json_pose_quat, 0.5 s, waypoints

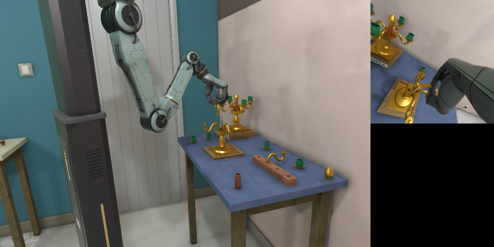R 530 -25 260, -2 -6 -100, 83 -56 2, 0, tips 23 44 128, 25 66 131, 8 54 76, -13 52 67. Base. Camera -294 -857 470, 58 78 -25, 80 -60 -5
{"arm": {"position": [0.530, -0.025, 0.260], "rotation": [0.022, 0.883, 0.468, -0.021], "gripper": 0.000, "thumb": [0.023, 0.044, 0.128], "index": [0.025, 0.066, 0.131], "middle": [0.008, 0.054, 0.076], "ring": [-0.013, 0.052, 0.067]}, "base": [0.000, 0.000, 0.000]}

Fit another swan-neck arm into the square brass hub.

{"arm": {"position": [0.563, 0.027, 0.204], "rotation": [0.073, 0.809, 0.576, -0.092], "thumb": [0.026, 0.063, 0.117], "index": [0.030, 0.045, 0.117]}}
